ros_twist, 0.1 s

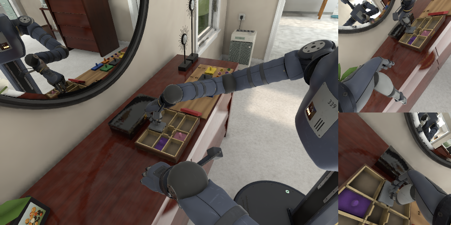R 670 -135 861, 0 -12 -99, 95 -32 4, 6, tips 15 35 124, 24 55 125, 7 56 125, -10 43 56, -22 42 51. L 539 226 951, 0 0 -100, -77 64 0, 96, tips 15 12 123, 21 -106 124, 4 -106 125, -13 -107 122, -28 -104 102. Base. Camera 443 475 1461, 19 -73 -65, -98 -18 -9

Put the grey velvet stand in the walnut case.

right_twist: {linear: {x: 0.002, y: 0.002, z: -0.026}, angular: {x: 0.00, y: 0.00, z: 0.00}}
right_gripper: {position: 0.000}
right_thumb: {thumb_x: 0.000, thumb_y: 0.000, thumb_z: 0.000}
right_index: {index_x: 0.000, index_y: 0.000, index_z: 0.000}
right_middle: {middle_x: 0.000, middle_y: 0.000, middle_z: 0.000}
right_ring: {ring_x: 0.000, ring_y: 0.000, ring_z: 0.000}
right_little: {little_x: 0.000, little_y: 0.000, little_z: 0.000}
left_twist: {linear: {x: 0.000, y: 0.000, z: 0.000}, angular: {x: 0.00, y: 0.00, z: 0.00}}
left_gripper: {position: 0.096}
left_thumb: {thumb_x: 0.000, thumb_y: 0.000, thumb_z: 0.000}
left_index: {index_x: 0.000, index_y: 0.000, index_z: 0.000}
left_middle: {middle_x: 0.000, middle_y: 0.000, middle_z: 0.000}
left_ring: {ring_x: 0.000, ring_y: 0.000, ring_z: 0.000}
left_little: {little_x: 0.000, little_y: 0.000, little_z: 0.000}
cmd_vel: {linear: {x: 0.000, y: 0.000}, angular: {z: 0.00}}
